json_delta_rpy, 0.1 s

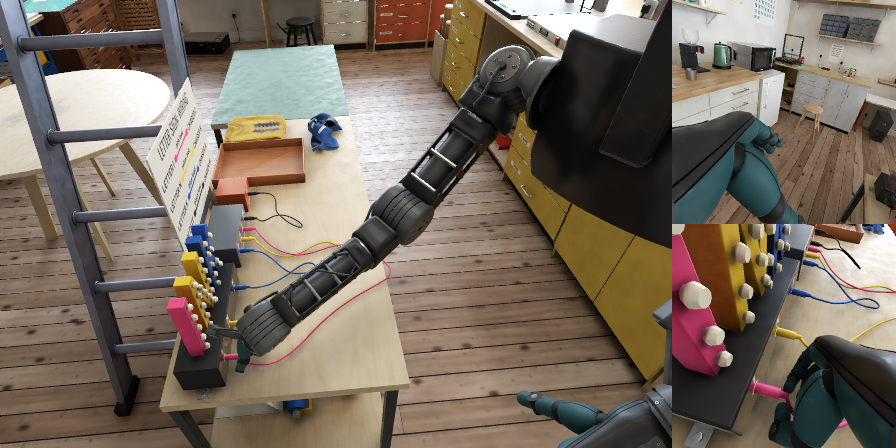R 665 -327 25, 44 0 -90, -56 -78 -28, 6, tips 18 32 106, 18 62 108, 7 44 72, -10 41 64. L 521 133 364, 18 -66 -73, -98 -21 -6, 96, tips 15 12 123, 21 -106 124, 4 -106 125, -13 -107 122. Base. Camera 744 170 812, -42 -62 -66, -81 59 -3

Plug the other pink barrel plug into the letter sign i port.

{"right": {"position": {"x": -4.6, "y": 1.9, "z": 6.5}, "grip": 0.26, "thumb": {"thumb_x": -1.5, "thumb_y": -9.1, "thumb_z": 0.1}, "index": {"index_x": -1.0, "index_y": 7.7, "index_z": 0.1}}}
